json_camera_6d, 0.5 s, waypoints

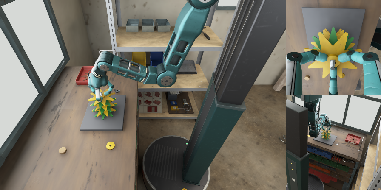R -214 10 849, 0 74 67, 88 32 -35, 28, tips 0 -24 135, 19 11 135, -19 11 136. Base. Camera 1518, 0 -74 -67
{"arm": {"position": [-0.214, 0.010, 0.849], "rotation": [0.474, -0.591, 0.653, 0.881, 0.317, -0.352], "gripper": 0.028, "thumb": [0.000, -0.024, 0.135], "index": [0.019, 0.011, 0.135], "middle": [-0.019, 0.011, 0.136]}, "base": [0.000, 0.000, 0.000]}

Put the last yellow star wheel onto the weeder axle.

{"arm": {"position": [-0.213, -0.007, 0.828], "rotation": [0.474, -0.591, 0.652, 0.881, 0.317, -0.352], "gripper": 0.038, "thumb": [0.000, -0.031, 0.137], "index": [0.025, 0.015, 0.136], "middle": [-0.025, 0.015, 0.137]}, "base": [0.000, 0.000, 0.000]}
